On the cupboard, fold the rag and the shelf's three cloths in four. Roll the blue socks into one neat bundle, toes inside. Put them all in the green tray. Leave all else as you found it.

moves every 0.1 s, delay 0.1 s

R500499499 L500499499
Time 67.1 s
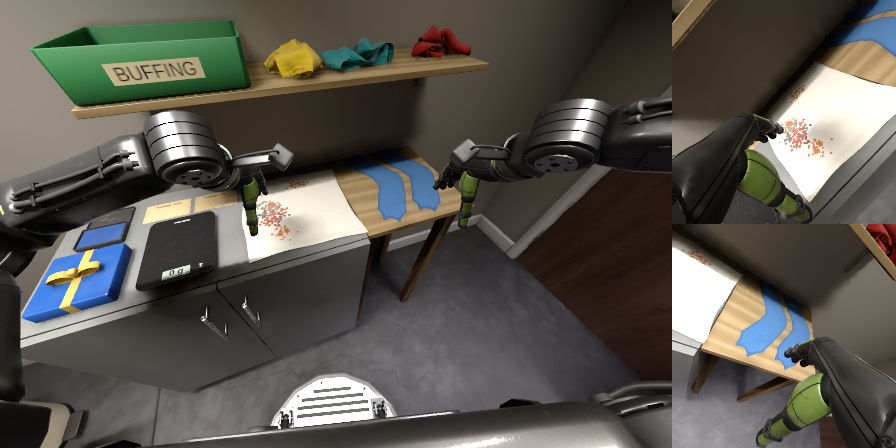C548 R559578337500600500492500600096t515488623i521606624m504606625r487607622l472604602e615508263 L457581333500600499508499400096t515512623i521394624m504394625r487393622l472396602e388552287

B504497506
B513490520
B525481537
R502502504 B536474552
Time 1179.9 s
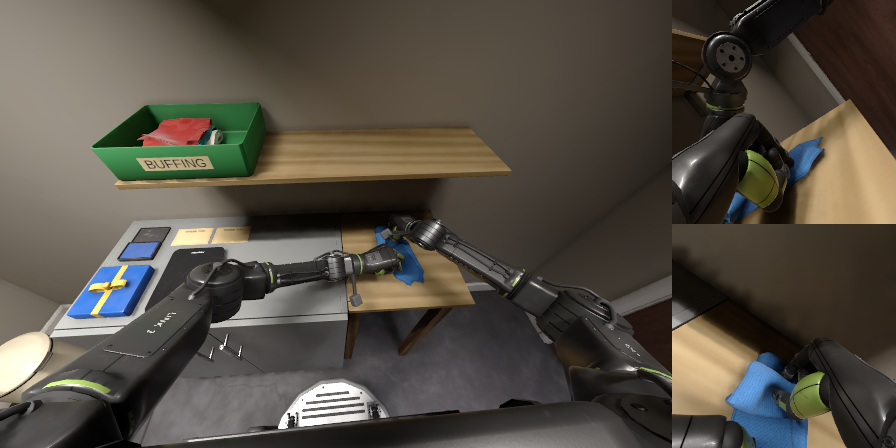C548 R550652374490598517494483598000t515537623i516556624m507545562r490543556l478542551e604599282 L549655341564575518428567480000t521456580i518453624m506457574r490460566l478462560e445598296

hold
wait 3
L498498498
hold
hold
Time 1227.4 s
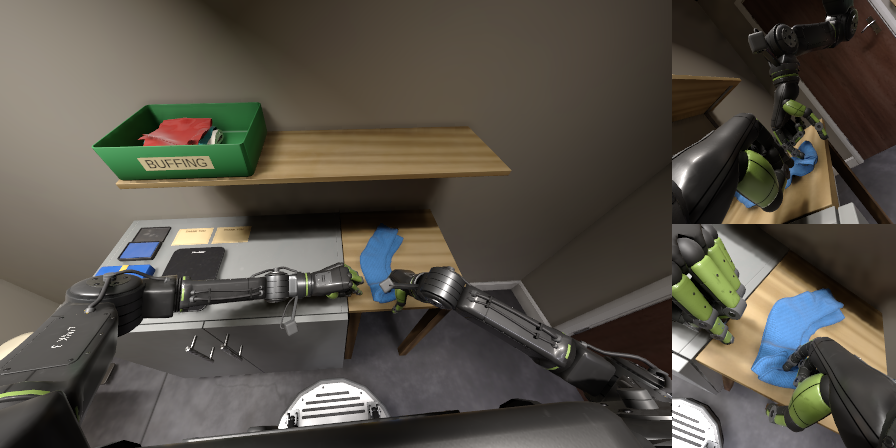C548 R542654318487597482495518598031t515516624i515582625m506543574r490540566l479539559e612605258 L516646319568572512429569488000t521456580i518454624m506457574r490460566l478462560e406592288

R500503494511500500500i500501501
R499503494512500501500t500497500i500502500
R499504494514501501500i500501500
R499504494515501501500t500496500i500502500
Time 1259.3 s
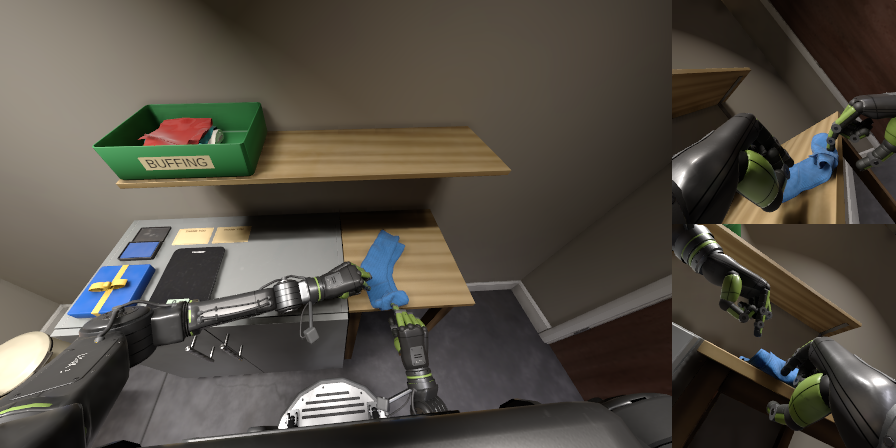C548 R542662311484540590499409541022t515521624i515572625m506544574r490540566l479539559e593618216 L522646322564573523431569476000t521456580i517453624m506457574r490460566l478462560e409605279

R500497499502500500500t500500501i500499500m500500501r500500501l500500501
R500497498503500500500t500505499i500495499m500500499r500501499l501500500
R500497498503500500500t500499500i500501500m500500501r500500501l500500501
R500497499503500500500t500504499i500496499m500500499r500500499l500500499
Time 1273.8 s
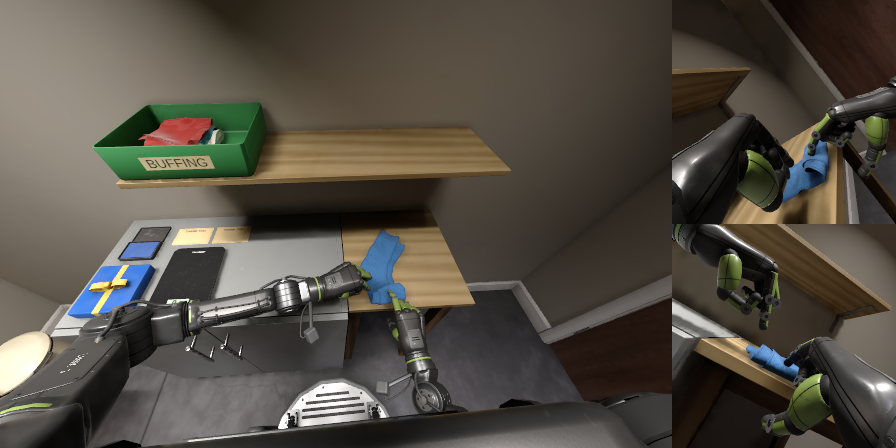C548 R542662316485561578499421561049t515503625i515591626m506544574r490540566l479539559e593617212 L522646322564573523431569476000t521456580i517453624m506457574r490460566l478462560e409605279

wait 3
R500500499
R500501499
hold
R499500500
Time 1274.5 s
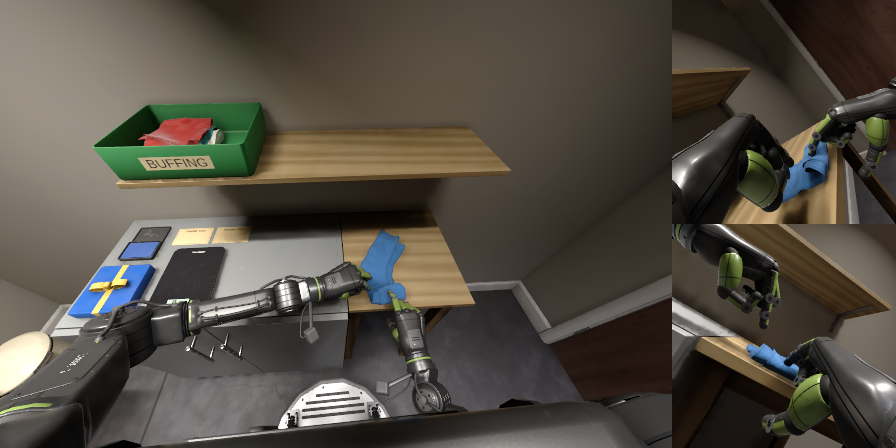C548 R542663316485561578499421561049t515503625i515591626m506544574r490540566l479540559e593617213 L522646322564573523431569476000t521456580i517453624m506457574r490460566l478462560e409605279

R499501500
hold
hold
R500501499
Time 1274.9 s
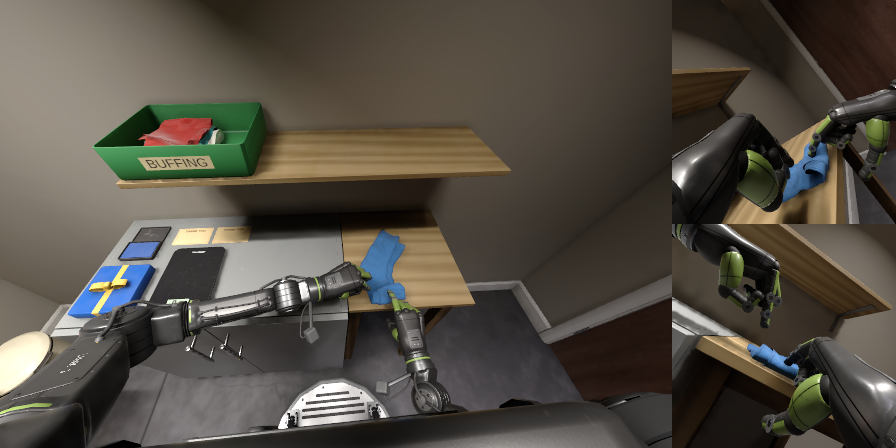C548 R542663316485561578499421561050t515503625i515591626m506544574r490540566l479539559e593617213 L522646322564573523431569476000t521456580i517453624m506457574r490460566l478462560e409605279

Ri500500499
R500501500
hold
hold
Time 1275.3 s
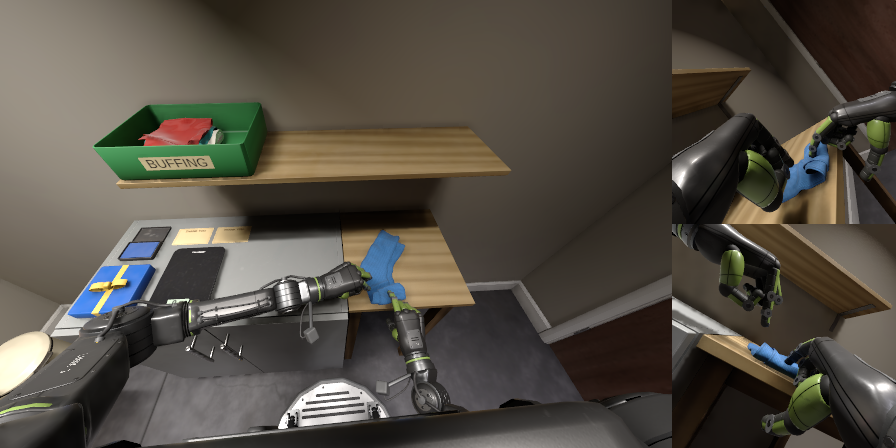C548 R542664316485561578499421561050t515503625i515592625m506544574r490540566l479540559e593617213 L522646322564573523431569476000t521456580i517453624m506457574r490460566l478462560e409605279

R500500499
R500501499
Ri500499501
R499501500
hold
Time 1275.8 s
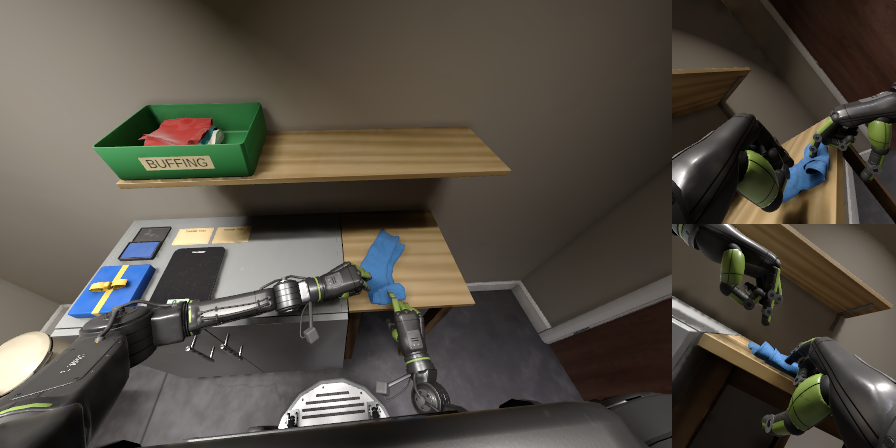C548 R542664316485561578499421561051t515503625i515593625m506544574r490540566l479539559e593617213 L522646322564573523431569476000t521456580i517453624m506457574r490460566l478462560e409605279

R500501500i500497501
hold
R500501500
Ri500496500
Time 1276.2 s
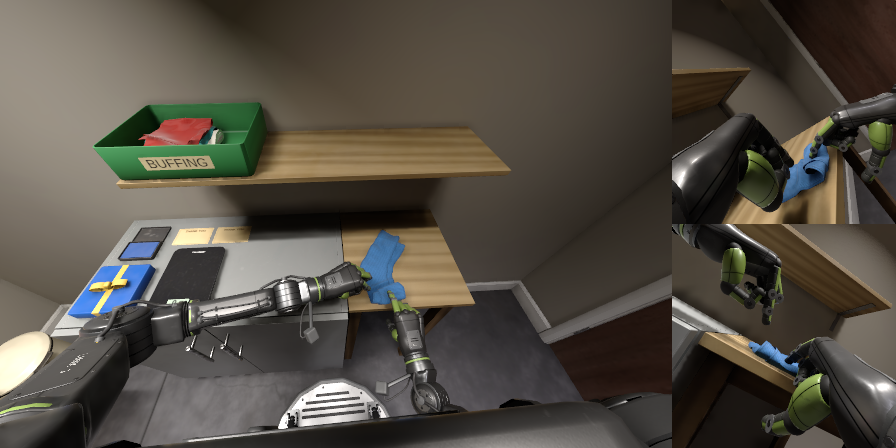C548 R542665316485560578499421561051t515503625i515593626m506544574r490540566l479539559e592617214 L522646322564573524431569476000t521456580i517453624m506457574r490460566l478462560e409605279

R500501500i500495500
R500502500i499495500
hold
R500499500500500500500i500494501
R500499500
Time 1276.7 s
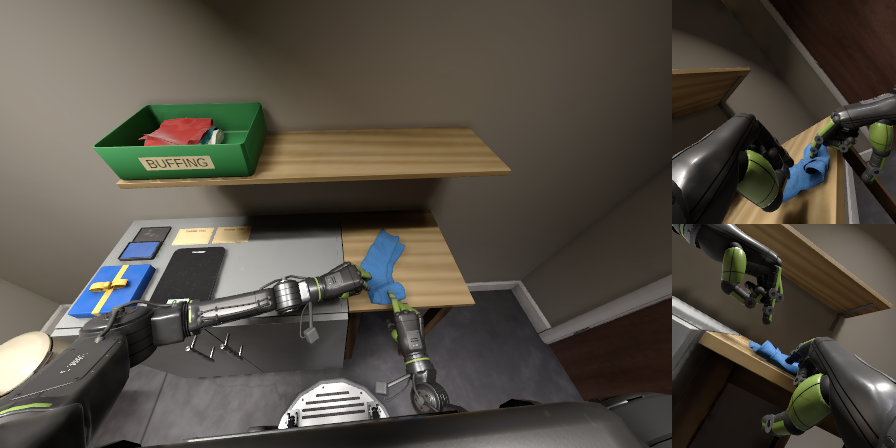C548 R542665316485560579499420561051t515503625i514593625m506544574r490540566l479540559e593617214 L522646322564573524431569476000t521456580i517453624m506457574r490460566l478462560e409605279

R500500500499500500500i500494501
hold
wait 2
R500501499t500499500i500497500
R499502499i500496500
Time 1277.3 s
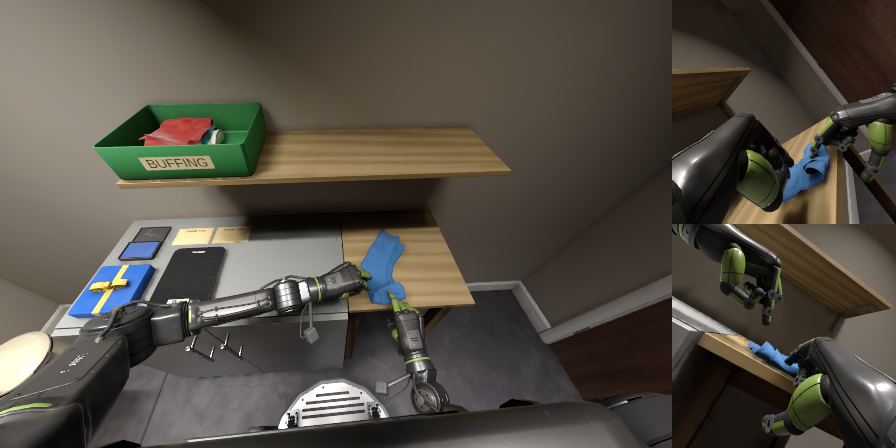C548 R542664316485560578499421561050t515502625i515592626m506544574r490540566l479540559e593617214 L522646322564573523431569476000t521456580i517453624m506457574r490460566l478462560e409605279

R499503499t500501500i500498500
R500503499t500505500i501494501m500500499r500500499
R500502498500500500500t500503500i501499501m500499500r500499500
R500501497502500500500t500502500i500493501r500500499
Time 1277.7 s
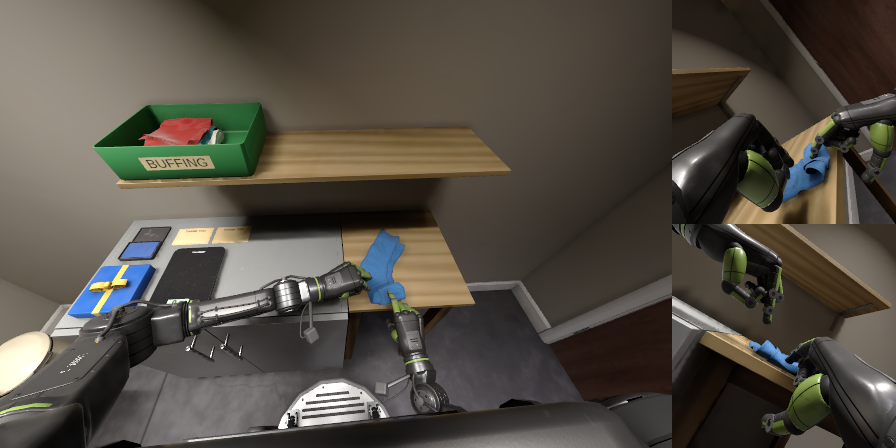C548 R542665316485560579499420560049t515505625i515594625m506544574r490540566l479539559e592617214 L522646322564573524431569476000t521456580i517453624m506457574r490460566l478462560e409605279

R500501496503500500500t500499500i500499500m500500501r500500501
R500500496504500500500t500504500i500494501m500500499r500501500
R500500495505500500500t500503500i500499500m500501500
R500499495505500500500t500503500i500494501r500500499
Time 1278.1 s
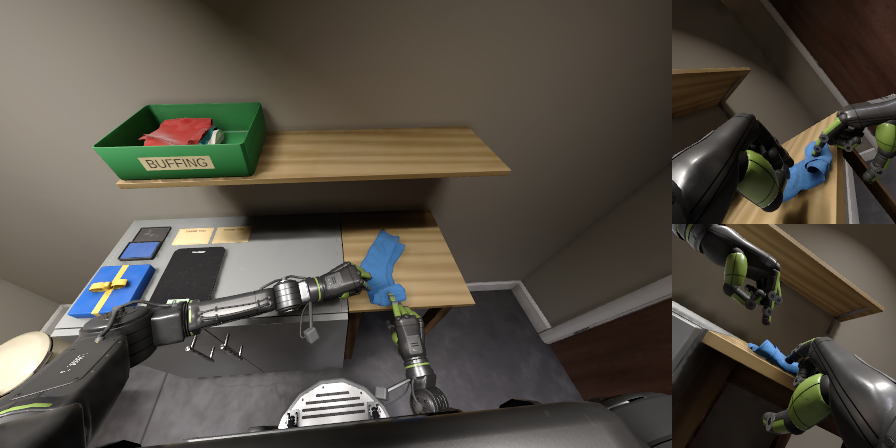C548 R542665314485555582499417556047t515507625i515594625m506543574r490540566l479540559e593618215 L522646322564573523431569476000t521456580i517453624m506457574r490460566l478462560e409605279

R499499495504500500500t500502500i500496500m500500501r500499500
R499499497503500500500i500495500
R500500498i500496500
R500500499501500500500i500495500
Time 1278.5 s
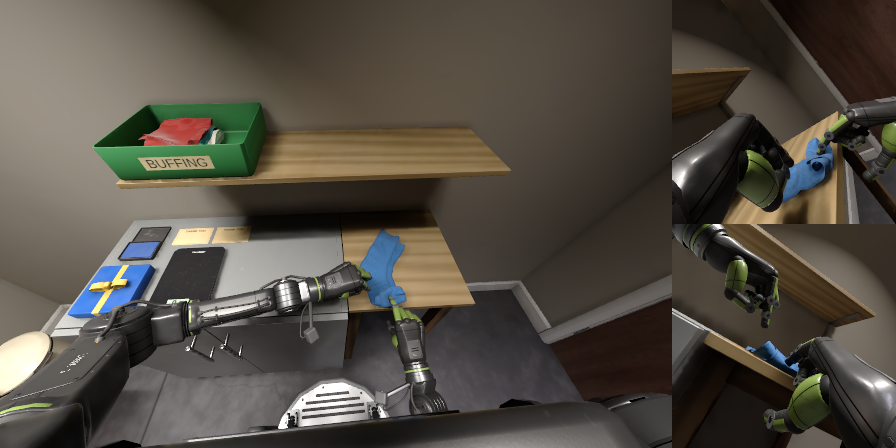C548 R542665313485551585499414551043t515509625i515590625m506544575r490540566l479540559e593618216 L522646322564573523431569476000t521456580i517453624m506457574r490460566l478462560e409605279

Ri500495500r500501500
Ri500495500
Rt500502500m500500499
R500499499t499499500i500499500 L500499500
R499497499499500500500i500497500 L501499502500500501500
R499495500498500500500t500496500i500498500 L503498506499499502500
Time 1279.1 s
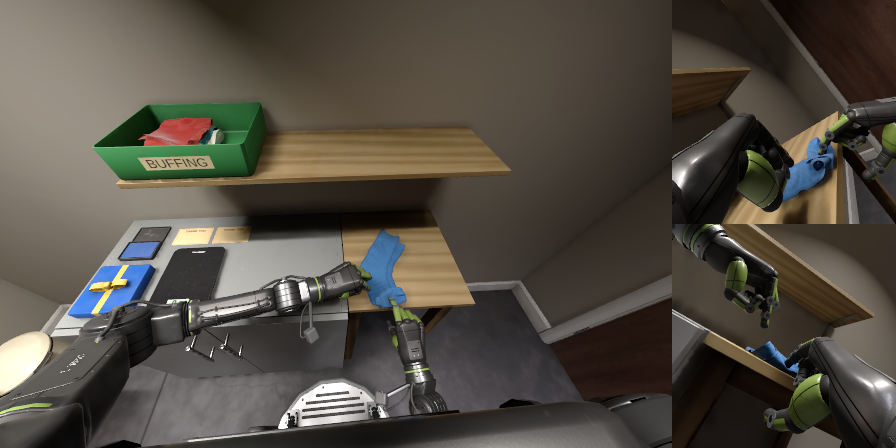C548 R542665313485550585499414551041t515510625i515588625m506543574r490540566l479540559e593618216 L522646322564573523431569476000t521456580i517453624m506457574r490460566l478462560e409605279

R500494501497500500500 L505498510498499504500
R500494501496500500500i500500501m500500501 L507498512498499505500
R499495502497500499500 L508498512498499506500
R499496502498500500500t500499500i500501500 L507498511498499506500
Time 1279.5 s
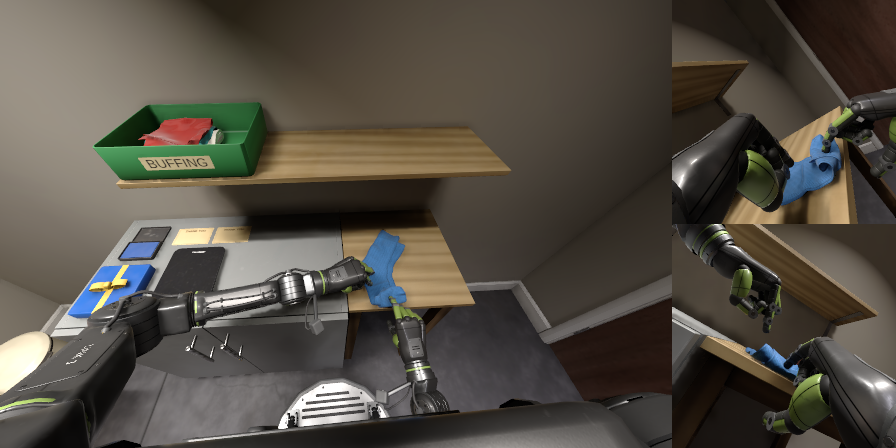C548 R542663313485554583499416555044t515506625i515587625m506543574r490540566l479540559e594617214 L524646326560577522428564473000t521456580i517453624m506457574r490460566l478462560e412602283

R499497502498500500500 L507499510499499505500
R500498502498500500500t500498500i500502500 L506502508499499504500
R500498502498500500500 L507504507499499503500
R499498502498500500500t500498500i500502500 L507506507499499504500
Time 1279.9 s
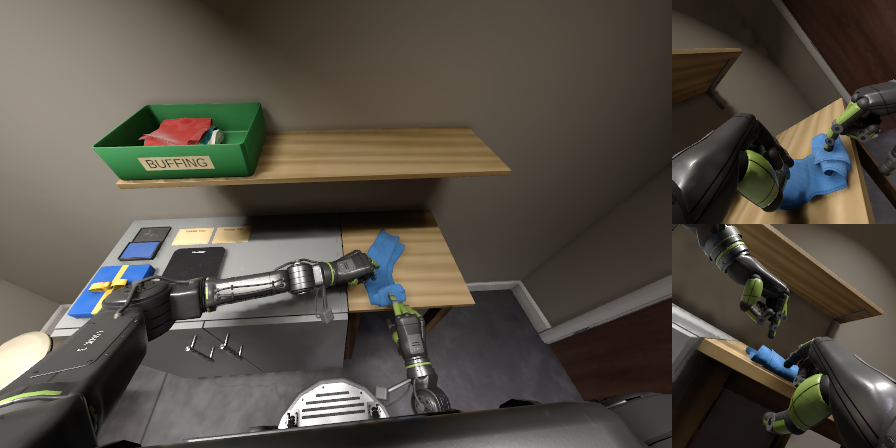C548 R541662314485557581499418558045t515505625i515589626m506543575r490540566l479540559e594617213 L527646330554582521424558471000t521456580i517453624m506457574r490460566l478462560e416599289

R499498502498500500500 L508508506499500504500
R499499502498500500500t500498500i500502500 L507508506499500503500
R499499502498500500500 L506508505499499503500
R499499502t500498500 L505507503499499503500
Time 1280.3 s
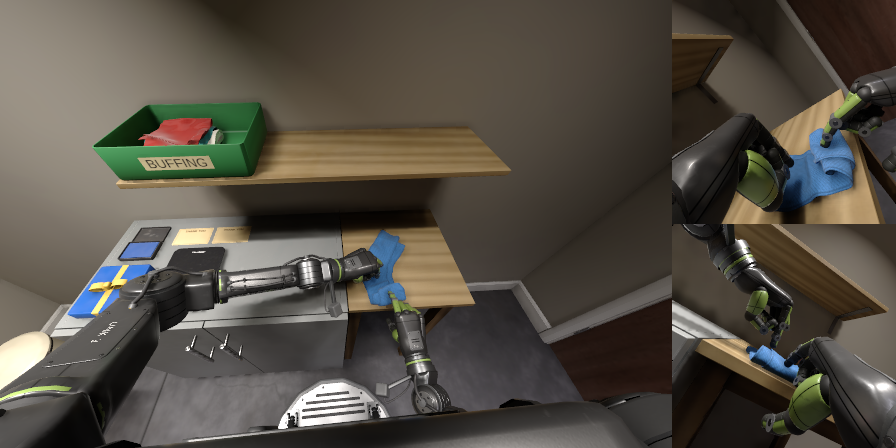C548 R541662315485559579499420560048t515504625i514590626m506543575r490540566l479540559e593617213 L530650333550584520421554469000t521456580i517453624m506457574r490460566l478462560e421597293

R500499502499500499500 L503505502
R500500501 L502503502500500501500
hold
hold
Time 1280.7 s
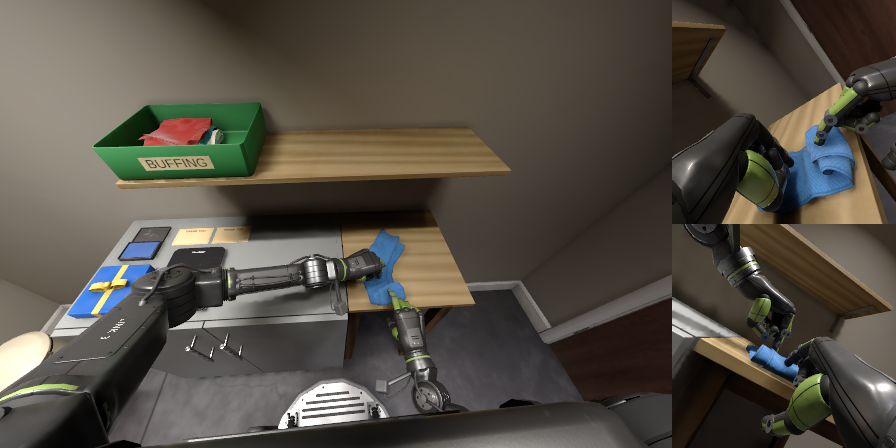C548 R541662316485561578499421562051t515502625i514592626m506543575r490540566l479540559e593617213 L532653335547586519420550468000t521456580i517453624m506457574r490460566l478462560e425597294

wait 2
L499500499
R499499500
L500500499
R499499499 L500500499
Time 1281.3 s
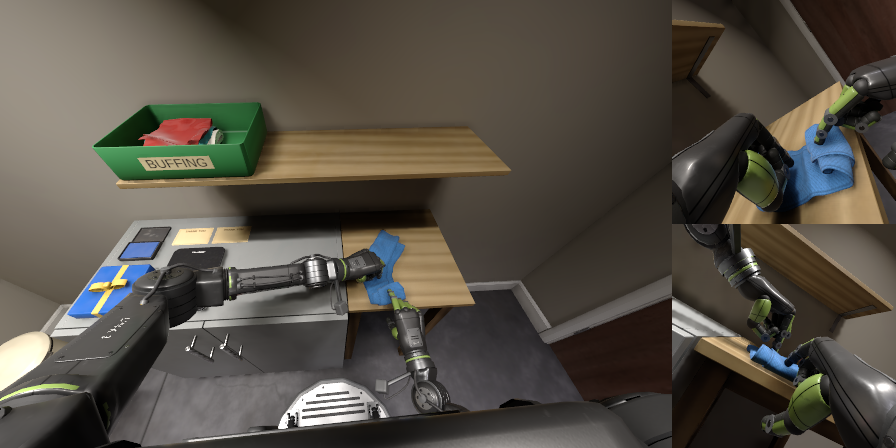C548 R541662316485561578499421562051t515502625i514592626m506543575r490540566l479540559e593617213 L532654335546587519420550468000t521456580i517453624m506457574r490460566l478462560e425597294

L499501499
hold
L499500499
L500500499
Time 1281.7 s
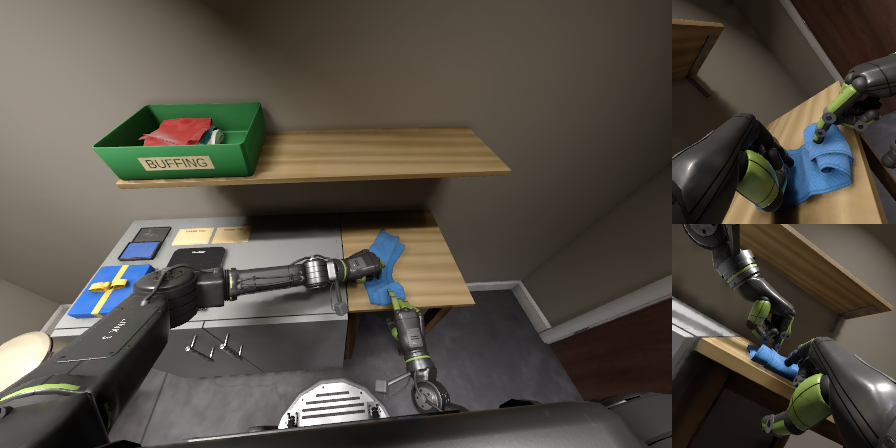C548 R541662316485561578499421562051t515502625i514592626m506543575r490540566l479540559e593617213 L532654335546587519420550468000t521456580i517453624m506457574r490460566l478462560e425598294

L500500499
L500500499
L499500499
L499500499
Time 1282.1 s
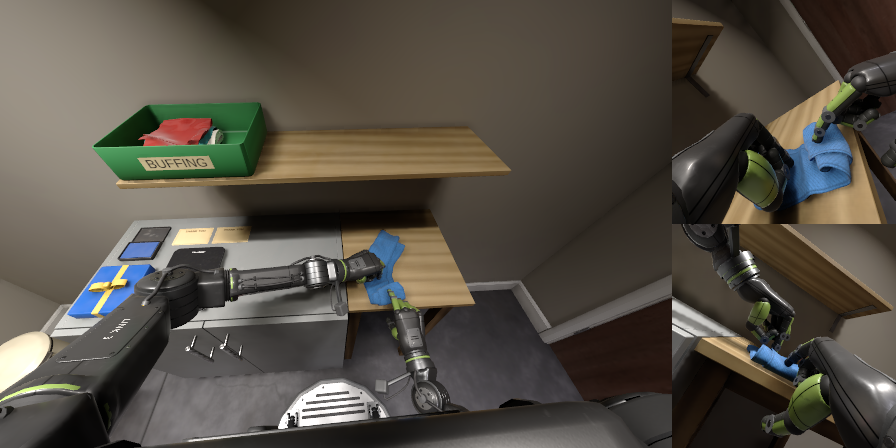C548 R541662316485561578499421562051t515502625i514592626m506543575r490540566l479540559e593617213 L532655335546587519420550468000t521456580i517453624m506457574r490460566l478462560e425598294

L499501500
hold
L500500499
L499500499
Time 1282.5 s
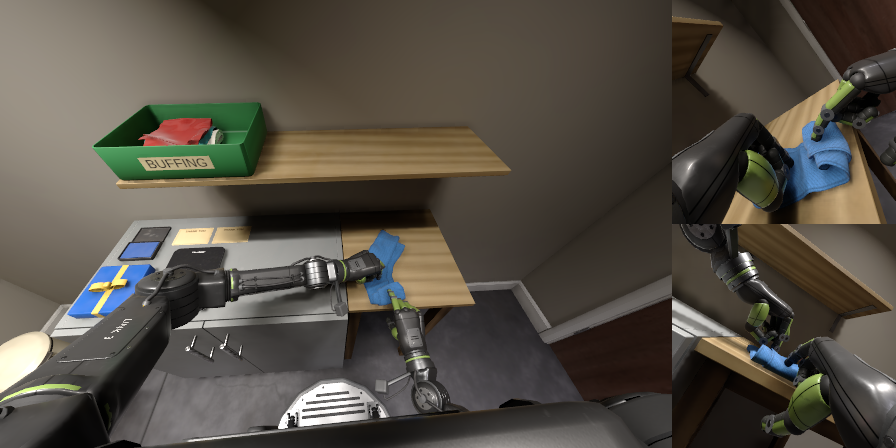C548 R541662316485561578499421562051t515502625i514592626m506543575r490540566l479540559e593617213 L532656335546587519420550468000t521456580i517453624m506457574r490460566l478462560e426598294

L499500499
L499500499
L500500499
L500500499
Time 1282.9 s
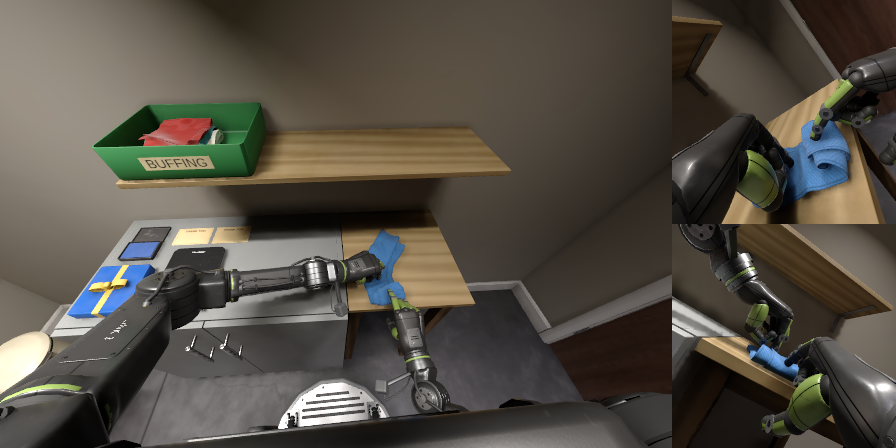C548 R541662316485561578499421562051t515502625i514592626m506543575r490540566l479540559e593617213 L532656335546587519420550468000t521456580i517453624m506457574r490460566l478462560e426598294

L499501499
hold
L499500499
L499500499
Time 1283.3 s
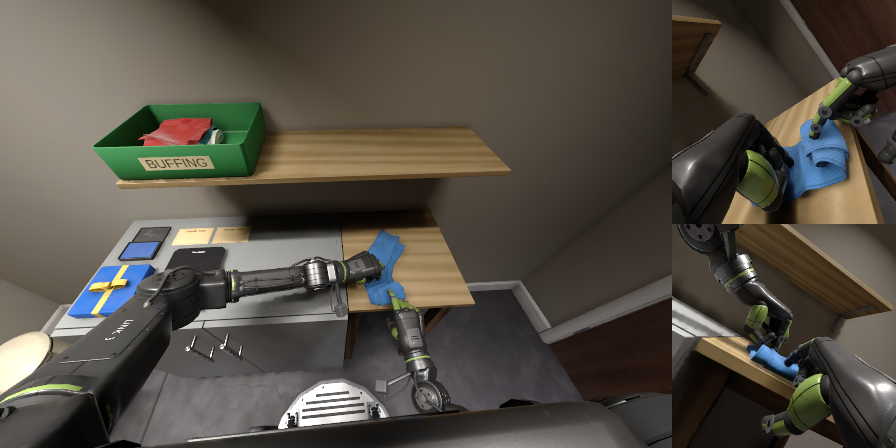C548 R541662316485561578499421562051t515502625i514592626m506543575r490540566l479540559e593617213 L532657335546587519420550468000t521456580i517453624m506457574r490460566l478462560e426599293

L500501499
hold
L499500500
L499500500i500499500
L499501499
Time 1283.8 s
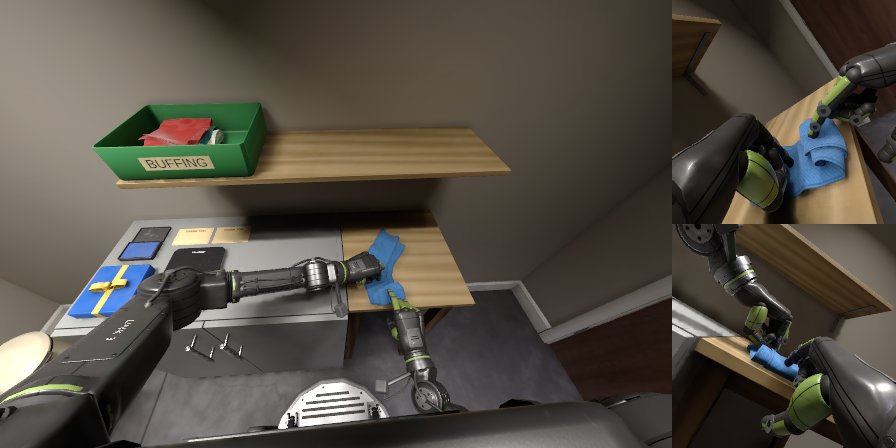C548 R541662316485561578499421562051t515502625i514592626m506543575r490540566l479540559e593617213 L532657335546587519420550468000t521456580i517453624m506457574r490460566l478462560e426599293

L499501499i500498501
L499501500
L499499499i499497501
hold
hold
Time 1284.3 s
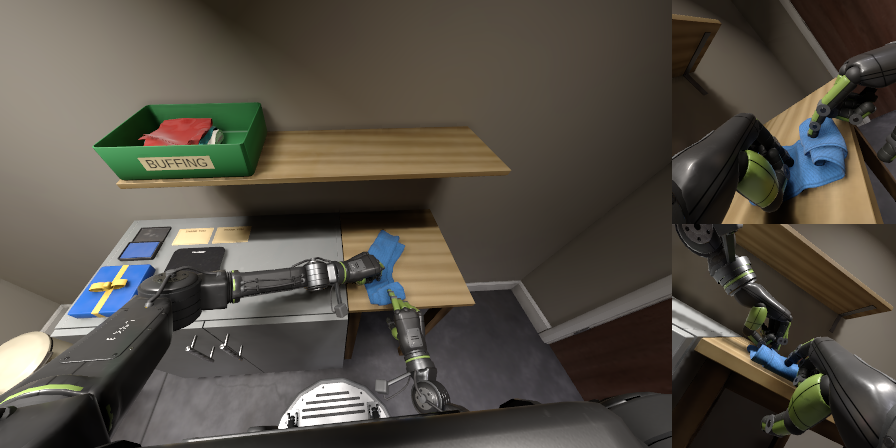C548 R541662316485561578499421562051t515502625i514592626m506543575r490540566l479540559e593617213 L532657335546587519420550468000t521456580i517452625m506457574r490460566l478462560e426599293

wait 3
L500500500i500501500
R500500500t500499500i501502500 L500501500499500500500
R500500499501500500500t500504500i501497500m500500499r500500499 L499500499
Rt500503500i500497500r499500500 L499500497
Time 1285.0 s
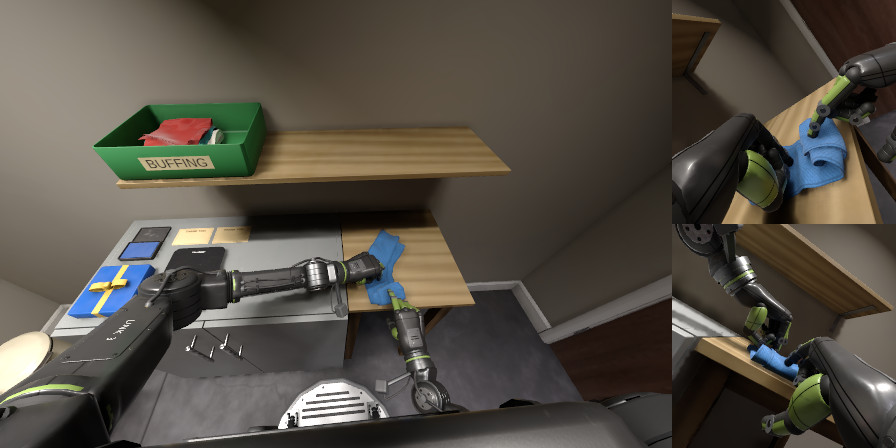C548 R541663316485561578499421562051t515502625i515592626m506543575r490540566l479540559e593617213 L532657335546587518420550468000t521456580i517452625m506457574r490460566l478462560e427599294

R500499497502500501500t500499500i500501500 L499501495
R500499496504500500500t500504500i500496500m500500499r500500499 L500500494
R500500496505500500500t500502500i500497500m500500501r501500500 L500500493i500502499
R500500496505500500500i500498500m500500501 L500500492
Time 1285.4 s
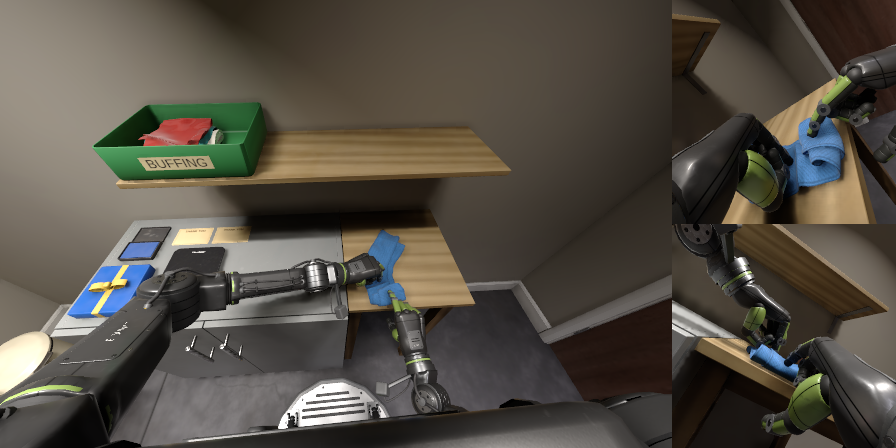C548 R541662316485559579499420560049t515503625i515592626m506544574r490540566l479540559e593617214 L532658334546587518420550467000t521456580i517450625m506457574r490460566l478462560e426600293

R500499496505500500500t500501500i500498500r500500501 L500501491
R499499496505500500500t500502500m500500499r499500500 L500501491i501504499
R499499496504500500500m500500499 L500500492i500503499
R500499497504500500500t500502500i500498500 L499501493
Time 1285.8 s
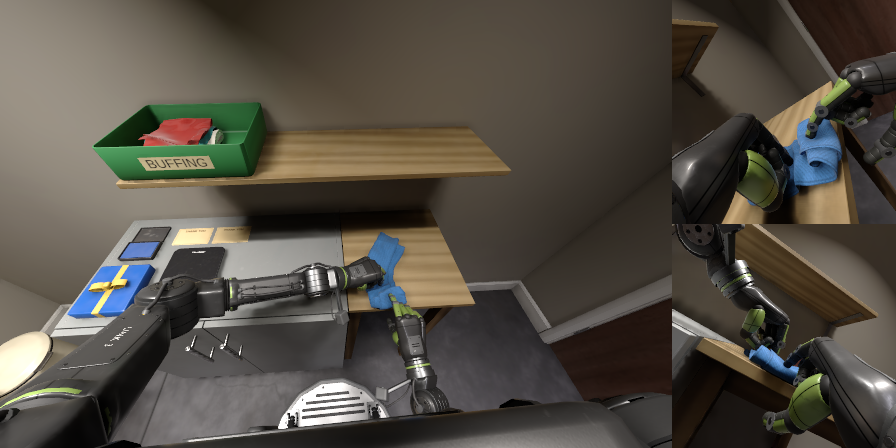C548 R542662314485552584499415552044t515507625i515587626m506544574r490540566l479540559e594617215 L533657330546587518420550467000t521456580i517451625m506457574r490460566l478462560e425602290

R500499497t500506500i500494500m500500498r500500498l500500498 L499501494
R499499498502500500500t500499500i500501500m500500501r501500500l500499500 L499501496
R499499499t500504500i500496500m500500501
Rt500498500i500501500r500500501
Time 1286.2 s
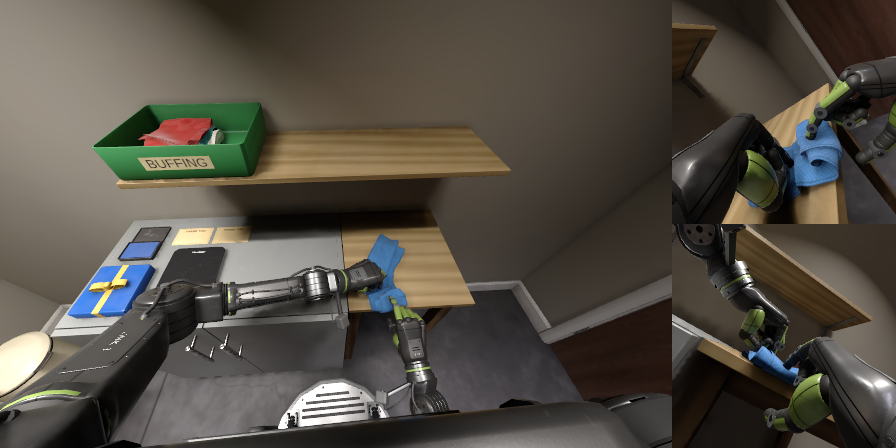C548 R542662313485549586499413549038t515510625i515584626m506544573r490540565l479540558e593618216 L533657329547587518420550468000t521456580i517454624m506457574r490460566l478462560e424603289

Rt500503500i500496500
Rt501508499i501492499m500500497r499500498l500501498 Li500499500
Rt500502500i500498500m500500501r500500501l500500501
R500499498t500503500i500497500m500500501r500500501l500500501 L499501498
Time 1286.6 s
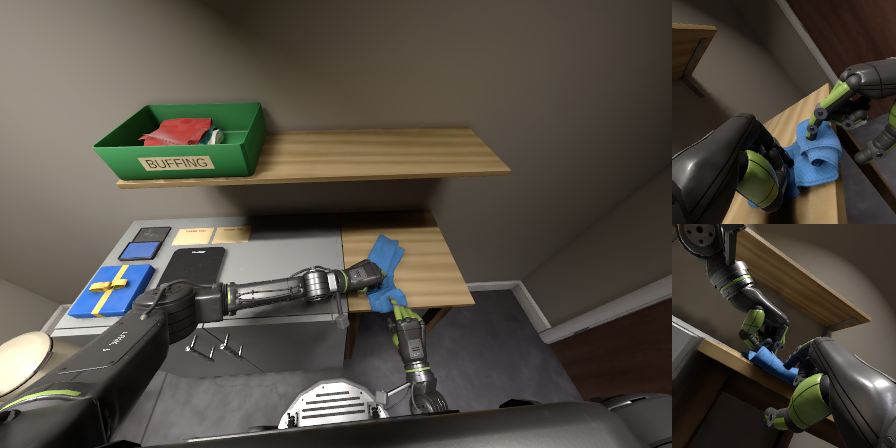C548 R542662313485548586499412548034t515513625i515581626m506544573r490540565l479539559e593618216 L533657328546587518420550468000t521456580i518454624m506457574r490460566l478462560e424603289

R500499497501500500500t500499500i500499500 L499501497i500498501
R500499496502500500500i500499500 L500501496
R500499496502500500500t500500499i500499500 L500501495i499498501
R500498496503500500500t500505500i500494500m500500499r500500499l501500499 L500501493
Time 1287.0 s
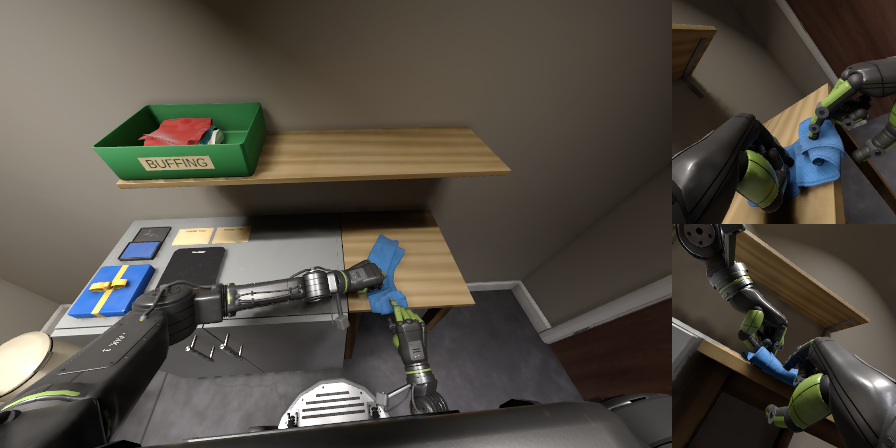C548 R542662313485547587499412547031t515515624i515580626m506543574r490540566l478539560e594618216 L533657328546587518420550467000t521456580i518453624m506457574r490460566l478462560e424604288

R500498496503500500500t500504500i500495500m500500501r500501500l501500500 L500501493
R500498497503500500500t500504500m500500499r500501500 L500501493
R499498497503500500500t500503500i500496500m500500501r500500501 L500501493
R499498498503500500500i500495499m500500499r500499500 L500501493i500501500
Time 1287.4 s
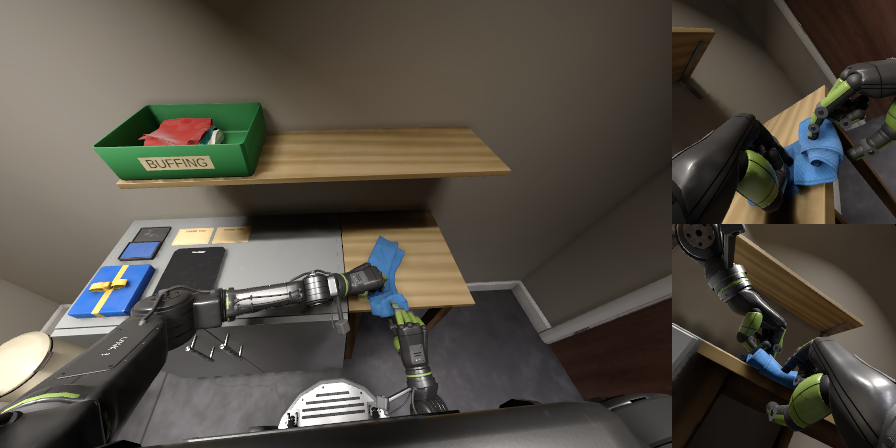C548 R542661311485543589499410543026t515519624i515576626m506543574r490541566l479539559e594618216 L533657325546587518420550467000t521456580i517451625m506457574r490460566l478462560e423606287

R499499498503500500500t500503500m500500501 L499501494501500500500
R500499498503500500500t500502500i500496500m500501500 L499501496
R500498499503500500500t500505499i501493499m500500498r500501498l500501498 L499501497i500502499
R500498500503500500500t499500500i500500501m500500501r500501500l500501500 L499501497i500503499
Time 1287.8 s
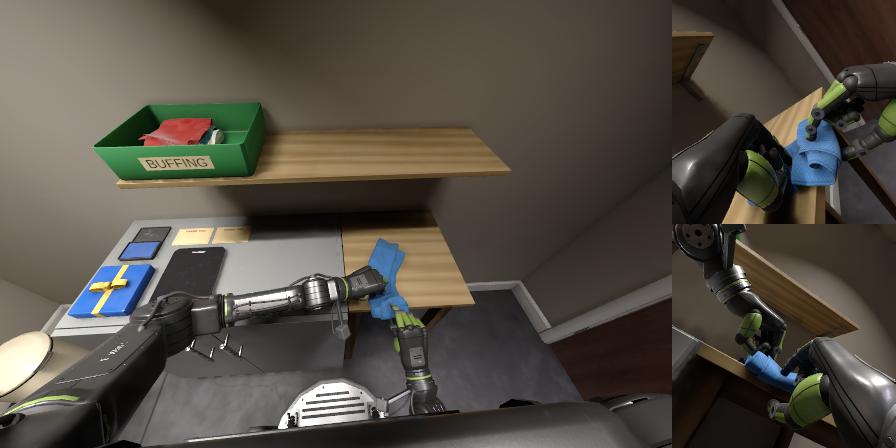C548 R542661310485539591499408539021t516522624i515572625m506544574r490540566l479539560e593618217 L533657323547586519420550468000t521456580i517450625m506457574r490460566l478462560e423608284

R499499500502500500500t500505499i500496499m500499500r500500499l500500499
R499500499501500500500t499502500i499497500m500500501r500500501l500499501
R500499499502500500500t500503501i500495500 Li501504499
Rt500502501l500500501
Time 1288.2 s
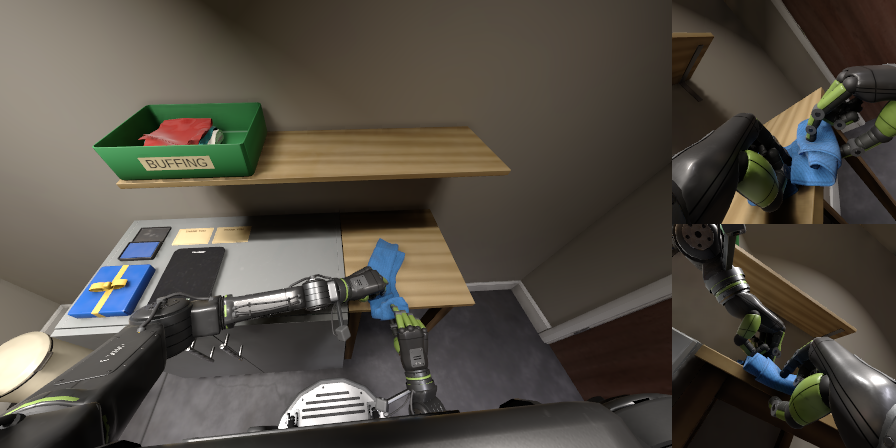C548 R542660310485536592499407536015t515526623i515569625m506543574r490540565l479539559e593619218 L533657323547586519420550468000t521456580i517451625m506457574r490460566l478462560e423608284

Rt500501500i500498500 L500501499
Rt501506498i501493498m500500499r500500499l500500499 Li500503499
Rt500502499i500496499m500501500r499500500l501500500
Rt500505499i501493498m500500499r500500499l500500499
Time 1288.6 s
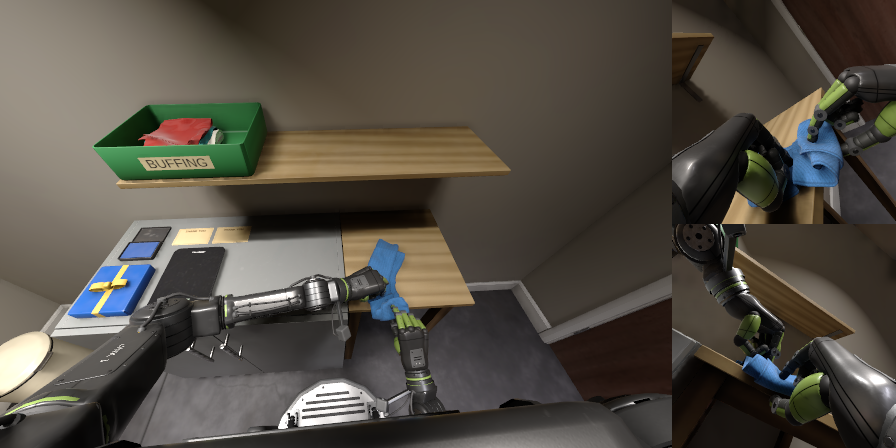C548 R542660310485534593499406535011t515529624i515566625m506543574r490540566l479539559e592619218 L533657323547586519420550468000t521456580i517453624m506457574r490460566l478462560e423608284

Rt500508499i501490498m500500497r500500497l501500497
Rt500508498
Ri501492498m500500497r500500497
Rt500502500i501494499m500500497r500500497l501500498
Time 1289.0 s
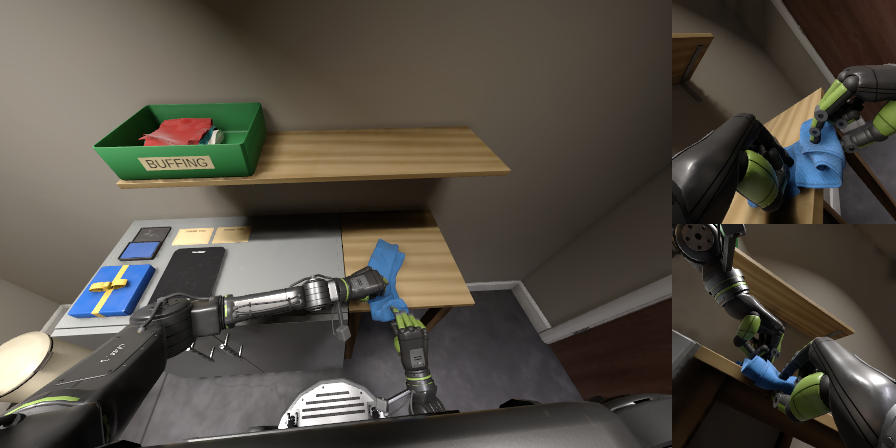C548 R542660310485534593500406534001t516536622i516562625m507543571r490540563l479539557e593619218 L533657323547586519420550468000t521456580i517453624m506457574r490460566l478462560e423608284

Rt500499501i500496499m500500497l500500498 Li500502499
Rt500497501i500497499m500500497r500500497l500501498
Rt500498501i500497500m500501498r500501498 Li500501500
Rt500498501i500498500m500501500r500501500l500501500
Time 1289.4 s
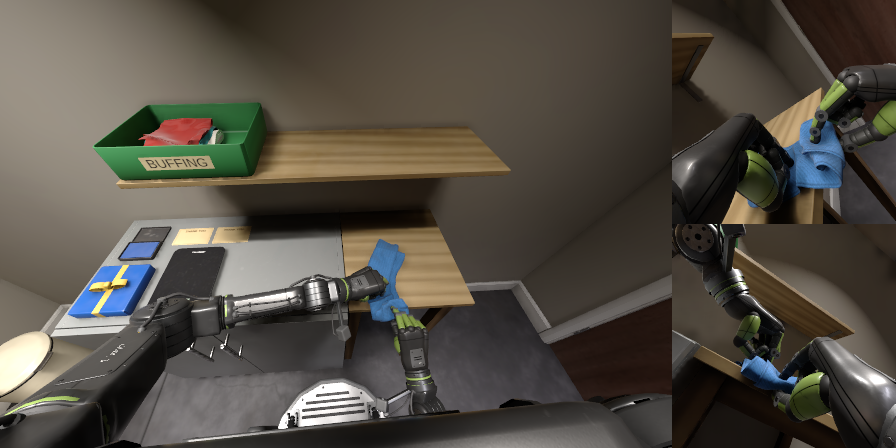C548 R542660310485534593500406534002t516536623i515562625m507544568r490540560l479539555e593619218 L533657323547586519420550468000t521456580i517453624m506457574r490460566l478462560e423608284

Rt500498501i500498500m500500502r500501502l500500502
Rt500500501m500499503r500500503
R499499501t500505499i501493498 Li500501500
R499497501t501510497i502488497m500500499r499500499l500500499
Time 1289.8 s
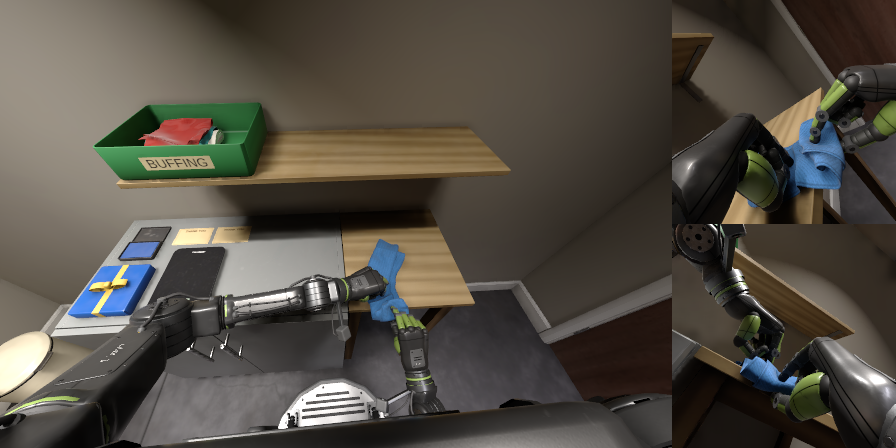C548 R542660310485534593499406534005t515532624i515562625m507544568r490541561l479540555e593619218 L533657323547586519420550468000t521456580i517452624m506457574r490460566l478462560e423608284

R500497501t501510497i502488497m500500497r499500497l500501498
hold
Rm500500497r500501497l501501498
Rt500507498i501490497l500501498 Li500499500
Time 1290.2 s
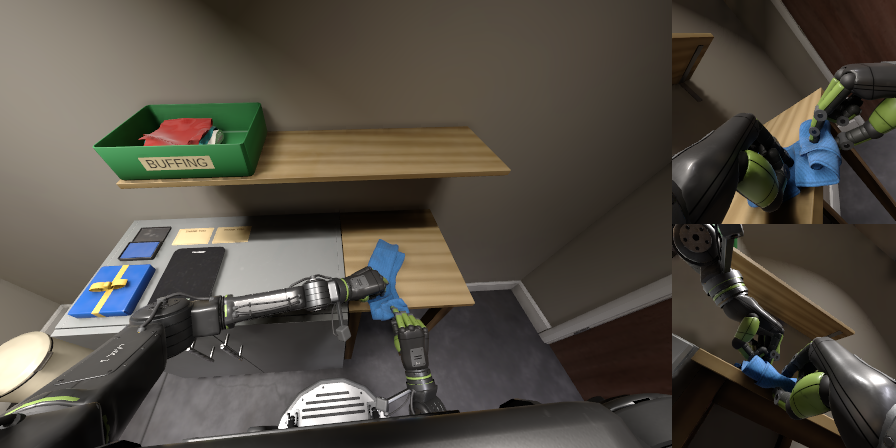C548 R542659311485534593500406534000t516538623i516559625m507543567r490541560l478541554e593619218 L533657323547586519420550468000t521456580i517453624m506457574r490460566l478462560e423608284

Rm500501498r500501498l500501498
Ri502489497r500501498
Rt500507498i502489496m500501498 Li500499500
Ri502488496r500501499
hold
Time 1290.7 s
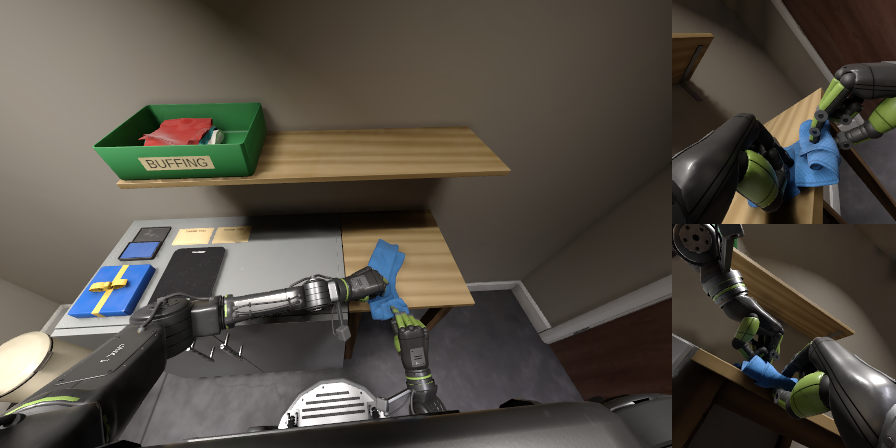C548 R542659311485534593500406534000t516539623i516559625m507545563r490542556l478542551e593619218 L533657323547586519420550468000t521456580i518453624m506457574r490460566l478462560e423608284

R499499499 L499500499
R500498499498500500500 L498498499i499499500
R500497500496500500500 L497495499
R500494499494500499500 L497492500
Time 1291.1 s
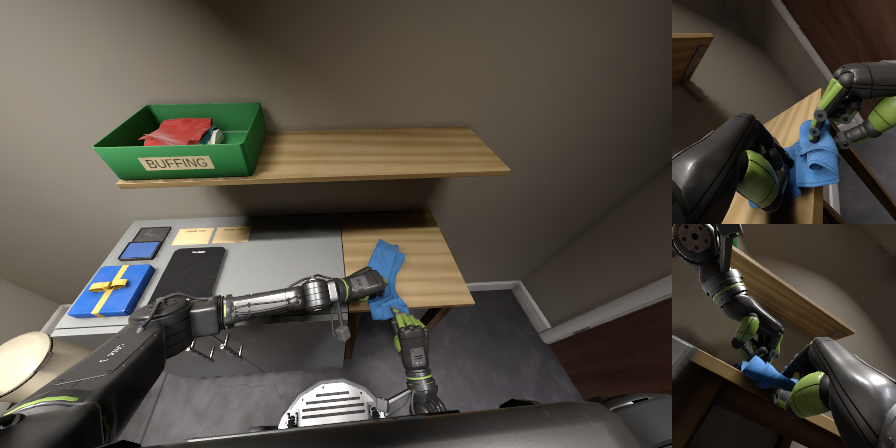C548 R542658310484536592500407536000t516538623i516558625m507545562r490543556l478542551e593618217 L533657322546587519420550468000t521456580i518454624m506457574r490460566l478462560e422608284

R500492499493501499500e504493488 L498490500
R500492499492501500500t500508497e503493487 L497489499i500499500
R500492499492500500500e504492489 L495490499
R500492500491500499500 L494492499500501499500
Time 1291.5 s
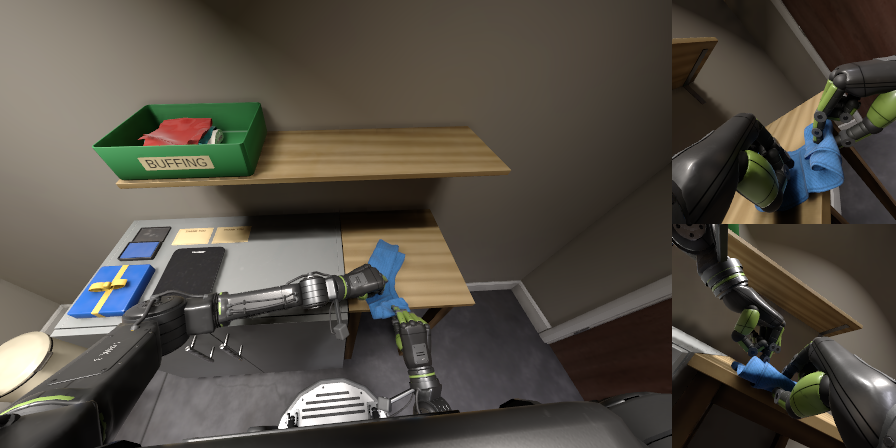C548 R542656310485545588500411546000t516538623i516558625m507545562r490543556l478542551e595615213 L532653322546587519420550468000t521456580i518455624m506457574r490460566l478462560e420606285

R500493500491500499500 L491493499500501497500i500499500
R500494500491500500500 L489492498501502495500
R499495500490500500500 L486492497502502494500
R499495501489500500500 L485492497502502494500i500499500
